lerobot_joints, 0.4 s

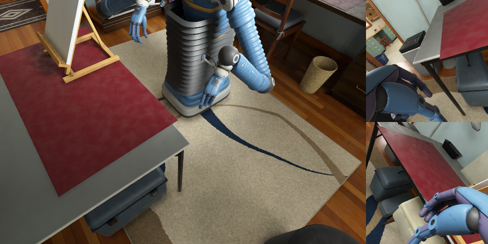R joints 73 24 -61 141 43 -108 68, 479 45 794, 0 6 -100, 91 41 2, 43, tips 15 13 144, 23 71 142, 6 71 142, -10 72 137. L joints -1 35 38 142 37 -97 39, 462 541 717, 17 -14 -98, -83 -56 -7, 28, tips 16 -10 144, 15 -71 142, 6 -35 80, -9 -32 70. Torso joints 165. Camera 937 992 1462, -36 -45 -81, -80 60 3
{"right_j1.pos": 73.3, "right_j2.pos": 23.7, "right_j3.pos": -60.9, "right_j4.pos": 141.4, "right_j5.pos": 43.0, "right_j6.pos": -108.3, "right_j7.pos": 68.0, "right_grip.pos": 37, "right_thumb_x.pos": 15.3, "right_thumb_y.pos": 12.5, "right_thumb_z.pos": 144.2, "right_index_x.pos": 23.0, "right_index_y.pos": 71.1, "right_index_z.pos": 142.1, "right_middle_x.pos": 5.9, "right_middle_y.pos": 70.9, "right_middle_z.pos": 141.9, "right_ring_x.pos": -10.4, "right_ring_y.pos": 71.6, "right_ring_z.pos": 137.4, "left_j1.pos": -0.8, "left_j2.pos": 34.9, "left_j3.pos": 38.2, "left_j4.pos": 142.1, "left_j5.pos": 37.1, "left_j6.pos": -96.8, "left_j7.pos": 39.4, "left_grip.pos": 24, "left_thumb_x.pos": 15.8, "left_thumb_y.pos": -10.0, "left_thumb_z.pos": 144.0, "left_index_x.pos": 15.1, "left_index_y.pos": -71.4, "left_index_z.pos": 142.3, "left_middle_x.pos": 6.2, "left_middle_y.pos": -35.1, "left_middle_z.pos": 80.2, "left_ring_x.pos": -8.6, "left_ring_y.pos": -31.6, "left_ring_z.pos": 70.5, "t1.pos": 165.1}

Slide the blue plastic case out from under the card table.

{"right_j1.pos": 73.3, "right_j2.pos": 23.6, "right_j3.pos": -60.9, "right_j4.pos": 141.3, "right_j5.pos": 43.0, "right_j6.pos": -108.3, "right_j7.pos": 68.0, "right_grip.pos": 37, "right_thumb_x.pos": 15.3, "right_thumb_y.pos": 12.0, "right_thumb_z.pos": 144.1, "right_index_x.pos": 22.9, "right_index_y.pos": 71.2, "right_index_z.pos": 142.1, "right_middle_x.pos": 5.9, "right_middle_y.pos": 71.6, "right_middle_z.pos": 142.1, "right_ring_x.pos": -10.4, "right_ring_y.pos": 71.6, "right_ring_z.pos": 137.5, "left_j1.pos": -4.0, "left_j2.pos": 22.3, "left_j3.pos": 31.1, "left_j4.pos": 139.8, "left_j5.pos": 18.2, "left_j6.pos": -88.0, "left_j7.pos": 48.0, "left_grip.pos": 23, "left_thumb_x.pos": 14.7, "left_thumb_y.pos": -10.9, "left_thumb_z.pos": 144.0, "left_index_x.pos": 15.0, "left_index_y.pos": -71.0, "left_index_z.pos": 142.3, "left_middle_x.pos": 6.5, "left_middle_y.pos": -34.1, "left_middle_z.pos": 80.7, "left_ring_x.pos": -8.6, "left_ring_y.pos": -31.6, "left_ring_z.pos": 69.8, "t1.pos": 165.0}
